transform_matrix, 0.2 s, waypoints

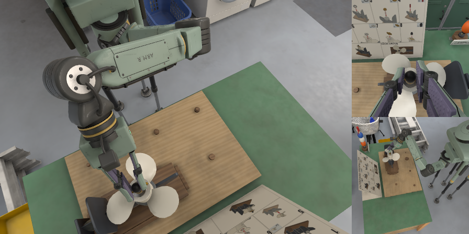R 771 -162 283, 62 -5 -78, -7 -100 0, 20. Base. Camera 863 -102 736, -37 20 -91, 51 86 -2
matrix: 0.777 -0.075 0.625 0.771 -0.058 -0.997 -0.047 -0.162 0.626 0.000 -0.780 0.283; gripper: 0.020
base: 0.000 0.000 0.000

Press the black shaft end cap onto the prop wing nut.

matrix: 0.779 -0.075 0.622 0.771 -0.059 -0.997 -0.046 -0.162 0.624 -0.001 -0.782 0.278; gripper: 0.000
